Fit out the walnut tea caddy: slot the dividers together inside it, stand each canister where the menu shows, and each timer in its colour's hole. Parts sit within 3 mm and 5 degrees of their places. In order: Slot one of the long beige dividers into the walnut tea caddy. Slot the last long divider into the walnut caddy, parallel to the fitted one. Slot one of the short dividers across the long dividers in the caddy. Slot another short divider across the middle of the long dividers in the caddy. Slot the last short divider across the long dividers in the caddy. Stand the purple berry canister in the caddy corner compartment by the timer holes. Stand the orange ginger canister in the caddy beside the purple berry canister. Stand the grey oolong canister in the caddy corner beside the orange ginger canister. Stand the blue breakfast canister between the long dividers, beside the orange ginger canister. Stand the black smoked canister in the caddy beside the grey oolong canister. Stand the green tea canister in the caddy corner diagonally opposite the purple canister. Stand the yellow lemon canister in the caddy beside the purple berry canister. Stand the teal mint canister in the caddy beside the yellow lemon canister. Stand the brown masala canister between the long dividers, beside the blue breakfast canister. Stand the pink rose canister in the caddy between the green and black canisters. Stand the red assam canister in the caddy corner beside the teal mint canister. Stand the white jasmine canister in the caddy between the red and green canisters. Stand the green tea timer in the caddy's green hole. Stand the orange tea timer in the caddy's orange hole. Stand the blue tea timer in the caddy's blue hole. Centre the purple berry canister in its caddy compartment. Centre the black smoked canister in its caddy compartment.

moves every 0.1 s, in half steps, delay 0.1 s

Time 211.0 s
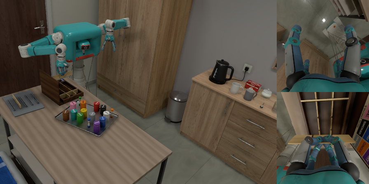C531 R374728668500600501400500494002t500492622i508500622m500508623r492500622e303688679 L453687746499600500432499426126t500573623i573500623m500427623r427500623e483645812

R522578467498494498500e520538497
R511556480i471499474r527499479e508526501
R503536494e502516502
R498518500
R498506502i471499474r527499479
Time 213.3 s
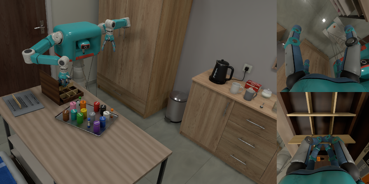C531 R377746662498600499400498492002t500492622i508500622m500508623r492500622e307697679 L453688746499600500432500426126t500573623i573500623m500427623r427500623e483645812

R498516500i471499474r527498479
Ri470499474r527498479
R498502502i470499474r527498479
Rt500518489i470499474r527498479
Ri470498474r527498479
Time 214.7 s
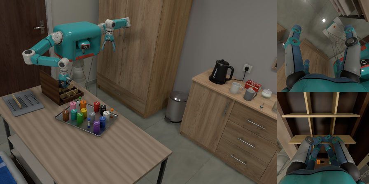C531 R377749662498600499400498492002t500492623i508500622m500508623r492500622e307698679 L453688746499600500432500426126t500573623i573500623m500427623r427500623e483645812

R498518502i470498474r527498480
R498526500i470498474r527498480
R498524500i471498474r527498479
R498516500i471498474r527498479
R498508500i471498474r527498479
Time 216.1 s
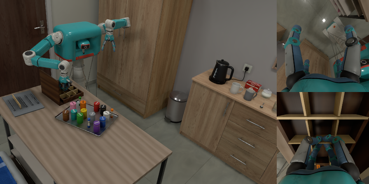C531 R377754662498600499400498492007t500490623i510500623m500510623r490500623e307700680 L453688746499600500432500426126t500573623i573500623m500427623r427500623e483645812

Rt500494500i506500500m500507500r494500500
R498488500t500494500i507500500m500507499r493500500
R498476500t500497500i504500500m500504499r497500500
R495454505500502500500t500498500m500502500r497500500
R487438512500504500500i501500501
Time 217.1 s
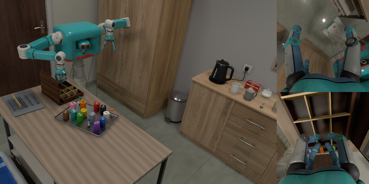C531 R364740674499600499401499511021t500483623i517500623m500517623r482500623e291682685 L453688746499600500432500426126t500573623i573500623m500427623r427500623e483645812

R442496546500526500500
R451498539502520500500
R451498539502518500500
R443498540500522500500e533330564
R437496539500526500500
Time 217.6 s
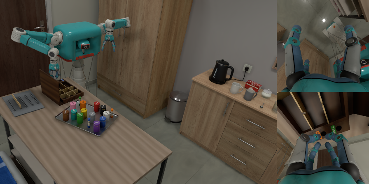C531 R349740687498600500406498533021t500483623i517500623m500517623r482500623e288646699 L453688746499600500432500426126t500573623i573500623m500427623r427500623e483645812

R430494534500528498500
R419496527500528498500e536406574
R414496520502528498500e569406565
R410494494500532500500e539444547
R410496462498534500500e476494531
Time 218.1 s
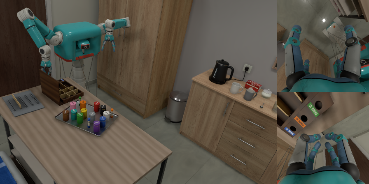C531 R328739694499600501418499557021t500483623i517500623m500517623r482500623e299622716 L453688746499600500432500426126t500573623i573500623m500427623r427500623e483645812

R421498434498536498500e451522511
R434498416500536500500
R454496401500536502500
R468498395500536500500
R473498393500536500500
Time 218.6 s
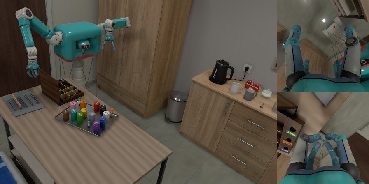C531 R311739673500600501441499581021t500483623i517500623m500517623r482500623e289631713 L453688746499600500432499426126t500573623i573500623m500427623r427500623e483645812

R480498394498536500500
R486498393498536500500
R489498388498536500500
R489498388498536500500
R491496388498536500500
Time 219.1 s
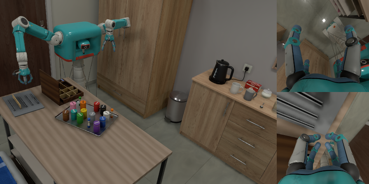C531 R307739643501600501471499596021t500483623i517500623m500517623r482500623e285649699 L453688746499600500432499426126t500573623i573500623m500427623r427500623e483645812

R491498388498538500500
R491502390496538501500
R493514400498532500500
R497524414498522500500
R500528441
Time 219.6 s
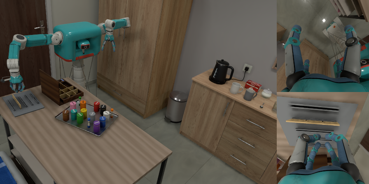C531 R305742615502600500502500600021t500483623i517500623m500517623r482500623e292682684 L453688746500600500432500426126t500573623i573500623m500427623r427500623e483645812

R500524472498502502500
R497514490
R497506496
hold
hold
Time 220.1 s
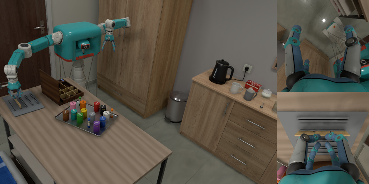C531 R305747609501600500505500600021t500483623i517500623m500517623r482500623e298686681 L453688746499600500432500426126t500573623i573500623m500427623r427500623e483645812

hold
hold
hold
R498504500
R498514500
R498524500
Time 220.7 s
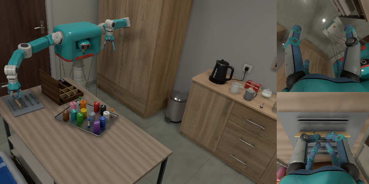C531 R305748609500600499504501600021t500483623i517500623m500517623r482500623e298687681 L453688746499600500432500426126t500573623i573500623m500427623r427500623e483645812

R498530500t500503500i495500499m500496500r503500500
R500526500t500504500i495500499m500495500r504500500
R500516500t500504500i495500500
R500506500t500504500i496500500m500495500r504500500
Rt500504500i496500500m500495500r504500500
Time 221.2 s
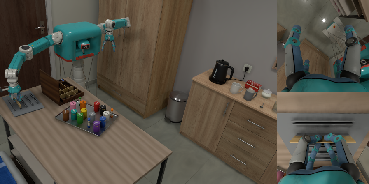C531 R305754609500600500504500600012t500487623i512500623m500512623r486500623e300690681 L453688746499600500432500426126t500573623i573500623m500427623r427500623e483645812

Rt500504500i495500500m500495500r504500500
Rt500504500i495500500m500498500r504500500
R498496502t500499500i501500500m500500499r505500500
R498486502t500504498i493500496m500492496r505500497
R498472502t500512492i481500488m500480488r517500489
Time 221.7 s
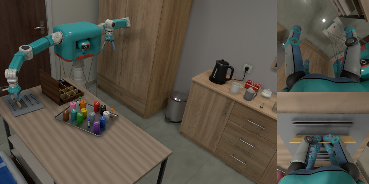C531 R305753609500600499504501600008t500489623i510500623m500510623r490500624e300690681 L453688746499600500432500426126t500573623i573500623m500427623r427500623e483645812

R500456500t500520486i472500479m500471479r525500480
R500446502t500521486i470500477m500470477r527500479
R499438506500498500500t500519487
R496434517500494500500
R488436544500484500500
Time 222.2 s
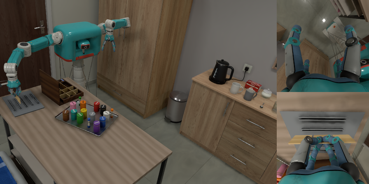C531 R305740610500600499502501600002t500492622i508500622m500508623r492500622e295682683 L453688746499600500432500426126t500573623i573500623m500427623r427500623e483645812

R483444571500474500500
R484462593500466500500
R489480602502464498500
R492494608502462500500e510358561
R492498608502462500500
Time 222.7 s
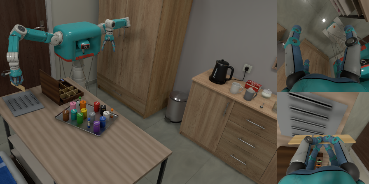C531 R301732634500600499473501596002t500492622i508500622m500508623r492500622e286649699 L453688746499600500432500426126t500573623i573500623m500427623r427500623e483645812

R493498610502464498500
R497498609502464498500
R506498608500462500500
R512498607500462500500
R520498606502462500500
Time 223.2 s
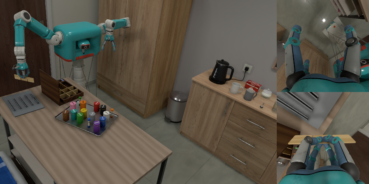C531 R302732662500600499442501582002t500492622i508500622m500508623r492500622e289629715 L453688746499600500432500426126t500573623i573500623m500427623r427500623e483645812

R530498603502462500500
R541498597502462500500e491480550
R552498590502464500500e458506550
R567500576502464500500e462516529
R579500562500462500500e482514500
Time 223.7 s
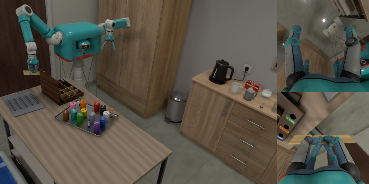C531 R314732687501600500418501557002t500492622i508500622m500508623r492500622e285625728 L453688746499600500432500426126t500573623i573500623m500427623r427500623e483645812

R590498538500464500500e496516468
R595498518500466500500e525506446
R596500497502464500500e524526424
R601500482502462500500e502564407
R594498467500466498500e491592400
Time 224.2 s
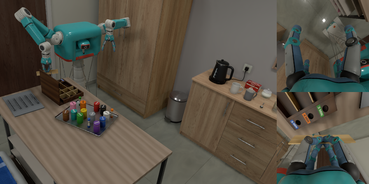C531 R340732691500600500403500526002t500492622i508500622m500508623r492500622e287633712 L453688746499600500432499426126t500573623i573500623m500427623r427500623e483645812

R583498459500468498500e491616402
R575500454500468498500
R570504448500470498500e506666412
R565512445500472500500e528652426
R558526452500478500500e545622444
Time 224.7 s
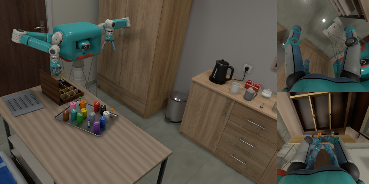C531 R360733677501600500400501498002t500492622i508500622m500508623r492500622e288670688 L453688746500600500432500426126t500573623i573500623m500427623r427500623e483645812

R544540464500488500500
R523540479
R507530493500498500500i471500476m501471477
R500516500m501471477
R498506502m501471477
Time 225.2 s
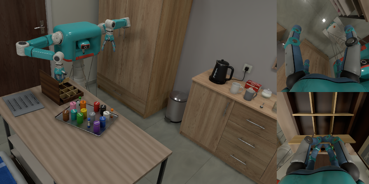C531 R366742672501600501400501492002t500492622i508500622m500508623r492500622e294684683 L453688746499600500432500426126t500573623i573500623m500427623r427500623e483645812

R498500502m501471477
R498498502498500500500m501471477
Rm502471477
Rm502471477
Rm502471477
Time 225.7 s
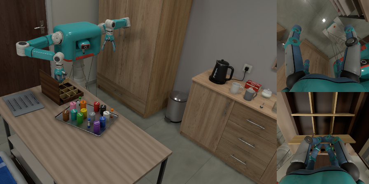C531 R366742672501600500400501492002t500492622i508500622m500508623r492500622e294684683 L453688746499600500432500426126t500573623i573500623m500427623r427500623e483645812

Rm502471477
Rt501518488m502471477
Rt501518488m502471477
Rt501518488m502471477
Rt501518488m502471477
Rt501518488m502471477
R498500500498500502500t501518488m502471477
R498504500497500506500t501518488m502471477
R500508500t501518488m502471477
R498512500m502471477
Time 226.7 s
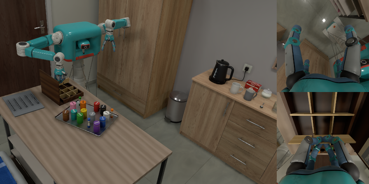C531 R366743672498600499400498492002t500492622i508500622m500508623r492500622e295685683 L453688746499600500432500426126t500573623i573500623m500427623r427500623e483645812

R498516500m502471477
R498518502m502471477
R500516500m502471477
R500514502t501518487m502471477
R498510502t501518487m502471477
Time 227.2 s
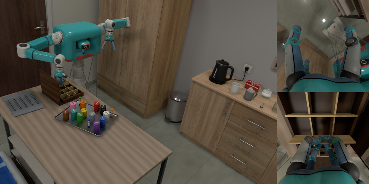C531 R366748672498600499400498492002t500492622i508500622m500508623r492500621e296688683 L453688746499600500432500426126t500573623i573500623m500427623r427500623e483645812

Rt501518488m502471478
Rt501518488m502471477
Rt501518488m502471477
Rt501518488m502471478
Rt501518488m502471478
Rt501518487m502471477
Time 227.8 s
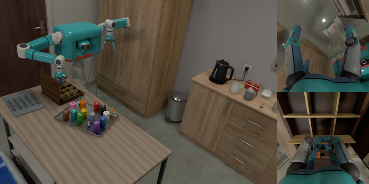C531 R366749672498600499400498492002t500492622i508500622m500508623r492500621e295688683 L453688746499600500432500426126t500573623i573500623m500427623r427500623e483645812

Rt501518487m502471477
Rt501518487m502471477
Rt501518488m503471477
Rt501518488m503471477
R500504500t501518488m503471477
R500510500t501518488m503471477
R498516500t501518487m503471477
R498522500t501518488m503471477r525501481
R498522500t501518488m503471477
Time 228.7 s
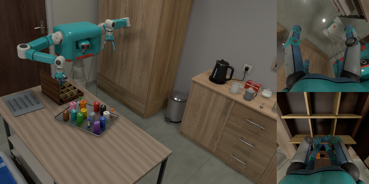C531 R366751672498600498400498492003t500492622i508500622m500508623r492500621e296690683 L453688746499600500432499426126t500573623i573500623m500427623r427500623e483645812

R498516500t501518488m503471477
R498508500t501518488m503471477
Rt501518488m503471477
R500500500t501518488m503471477
Rt501518488m503471477
Rt501515490i475500481m502476482r521501485
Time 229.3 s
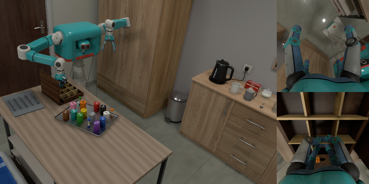C531 R366754672498600499400498492002t500492622i508500622m500508623r492500621e296691683 L453688746499600500432500426126t500573623i573500623m500427623r427500623e483645812

Rt500506497i490500494m501490495r509500495
R498498500t500499500i501500500m500501500r499500500
Rt500498500i502500500m500502500r498500500
Rt500497500i503500500m500503500r497500500
Rt500496500i504500500m500504500r496500500
R498496500i504500500m500504500
R500486502t500497500r497500500
R500472502t500498500i504500500m500504500r498500500
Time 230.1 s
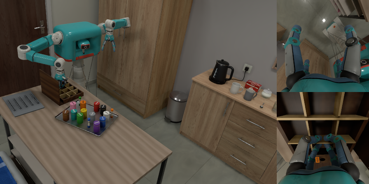C531 R366754672498600499400498492013t500487622i513500623m500513623r487500622e296690683 L453688746499600500432500426126t500573623i573500623m500427623r427500623e483645812

R500446502t500489500i512500500m500512500r489500501
R500422500t500483500i517500500m500517500r483500501
R500408500t500485501i515500501m500515500
R500406502
R498404502r495500500
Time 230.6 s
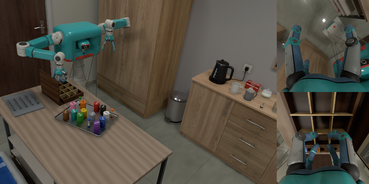C531 R366737672498600498400498492045t500470623i529500623m500529623r472500623e295681683 L453688746499600500432500426126t500573623i573500623m500427623r427500623e483645812

R498406500
R500406500
R500406502
R500408502
R498412500e514468498
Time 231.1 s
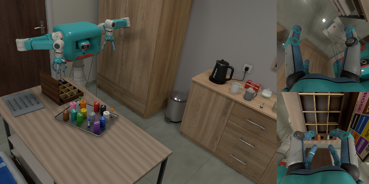C531 R366712672498600498400498492050t500469623i531500623m500531623r468500623e297673682 L453688746499600500432500426126t500573623i573500623m500427623r427500623e483645812

R498432500e508460503
R498452500e504470503
R498476502e502486502
Re504496499
R500498500
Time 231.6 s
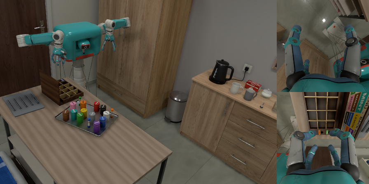C531 R366699672498600499400498491050t500469623i531500623m500531623r468500623e298667683 L453688746499600500432500426126t500573623i573500623m500427623r427500623e483645812

hold
hold
B503500500
B509500501
B516500502
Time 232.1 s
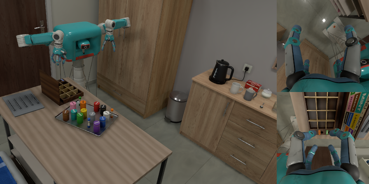C531 R367699671498600498400498492050t500469623i531500623m500531623r468500623e300667682 L453688746500600500432500426126t500573623i573500623m500427623r427500623e484645811

B523500503
B529500505
B536500507
B543501508
B548501508
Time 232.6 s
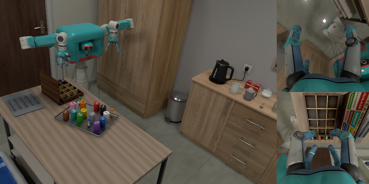C531 R380699661498600498400498490050t500469623i531500623m500531623r468500623e314667669 L466688736500600500433500426126t500573623i573500623m500427623r427500623e497645801

B553501506
B558502504
B563502505
B566502504
B569502503
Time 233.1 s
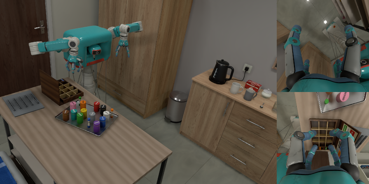C531 R408699640498600498401498487050t500469623i531500623m500531623r468500623e343667646 L491688719499600500436500423126t500573623i573500623m500427623r427500623e521645784

B571502503
B572502503
B574502503
B574502502
B573502501
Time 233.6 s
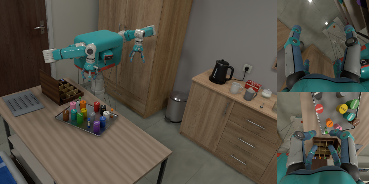C531 R443699616498600498401498483050t500469623i531500623m500531623r468500623e378667619 L523688697499600500439500421126t500573623i573500623m500427623r427500623e550645764

B572502499
B569502498
B566502497
B564502497
B561502496
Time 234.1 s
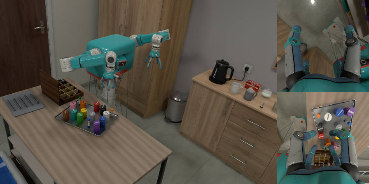C531 R477699594498600498402498480050t500469623i531500623m500531623r468500623e412667595 L555688678499600500441500419126t500573623i573500623m500427623r427500623e579645745

B555502495
B550501494
B544501493
B539501494
B532501495
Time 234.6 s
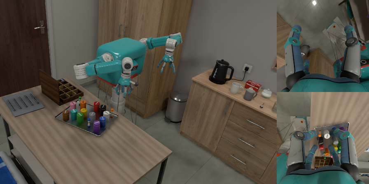C531 R502699578498600498402498478050t500469623i531500623m500531623r468500623e435667579 L578688664499600500443500418126t500573623i573500623m500427623r427500623e600645732

B525501494
B519501493
B512501493
hold
hold
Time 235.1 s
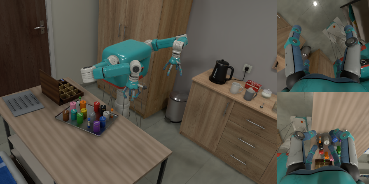C531 R511699572498600498402497478050t500469623i531500623m500531623r468500623e441667574 L587688657499600500443500418126t500573623i573500623m500427623r427500623e607645727

hold
hold
hold
hold
hold
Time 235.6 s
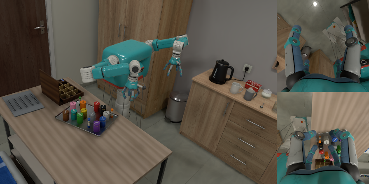C531 R510699572498600498402497479050t500469623i531500623m500531623r468500623e441667575 L586688657499600500442500418126t500573623i573500623m500427623r427500623e607645726

hold
hold
hold
B503500497
B512500491
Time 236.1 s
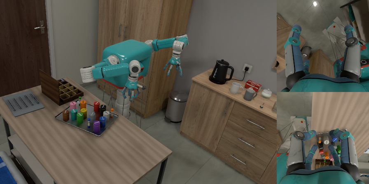C531 R510699572498600498402498479050t500469623i531500623m500531623r468500623e441667574 L586688657499600500442500418126t500573623i573500623m500427623r427500623e608645726

B524500480
B535499465
R501502496 B545498452
L497498496 B554496445
B561494444
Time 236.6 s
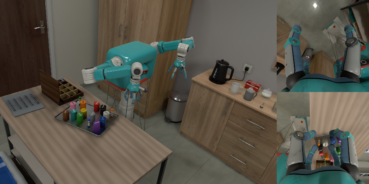C531 R512699562498600498401498487050t500469623i531500623m500531623r468500623e444667569 L596688640500600500436499423126t500573623i573500623m500427623r427500623e625645703

B566492444
B567492447
B566491455
B562490468
L500498500 B556489478
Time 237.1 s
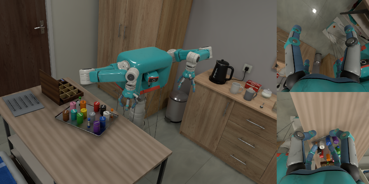C531 R505699542497600499401498511050t500469623i531500623m500531623r468500623e441667565 L605688598499600500420500441126t500573623i573500623m500427623r427500623e648645653

R500496500 B547489486
L499496506 B537488493
R497496506 B526487503
R497496506 B515486513
hold
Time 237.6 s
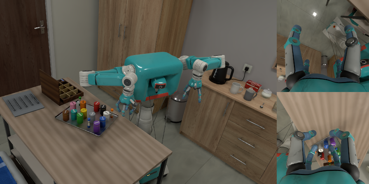C531 R504699530497600499402498521050t500469623i531500623m500531623r468500623e443667559 L609688575499600500414500449126t500573623i573500623m500427623r427500623e657645631

hold
hold
hold
hold
hold
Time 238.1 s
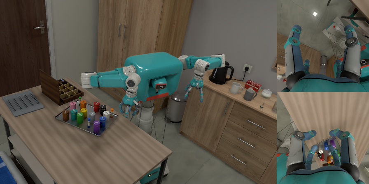C531 R508699528497600499402498518050t500469623i531500623m500531623r468500623e446667556 L611688578499600500416500446126t500573623i573500623m500427623r427500623e657645634

hold
hold
hold
B500500500
B498500497
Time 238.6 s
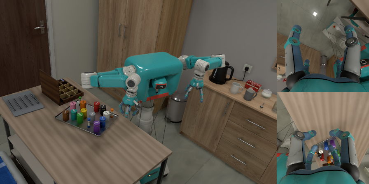C531 R508699528497600499402498518050t500469623i531500623m500531623r468500623e445667557 L611688577499600500416500446126t500573623i573500623m500427623r427500623e657645634

B496500489
B491500475
B484500460
R493496507 L495496505 B478500446
B473499432
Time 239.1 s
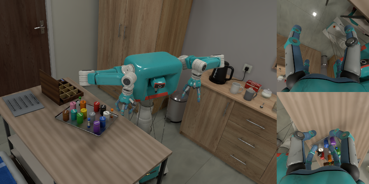C531 R498699536497600499403497523050t500469623i531500623m500531623r468500623e435667571 L604688580499600500413500451126t500573623i573500623m500427623r427500623e652645633

L496496501 B469499419
R498498498 L498498498 B466498407
B464498398
B463496395
B464494396
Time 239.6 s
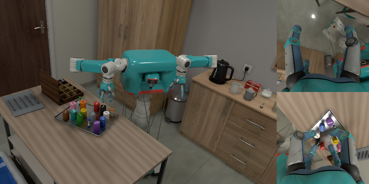C531 R464699568497600500411498545050t500469623i531500623m500531623r468500623e411666619 L577688586500600500404500472126t500573623i573500623m500427623r427500623e635645626

B465493397
R500498500 B468492401
B472490408
B476489416
B480488426
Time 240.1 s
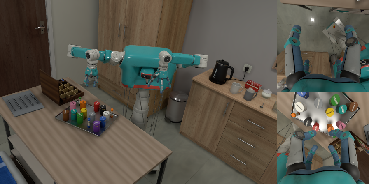C531 R437699608497600500424498565050t500469623i531500623m500531623r468500623e398666668 L552688598500600500400500497126t500573623i573500623m500427623r427500623e618645622

R502498498 B485487437
B491485450
hold
R499500496 L500500498
R505498495 L506498497
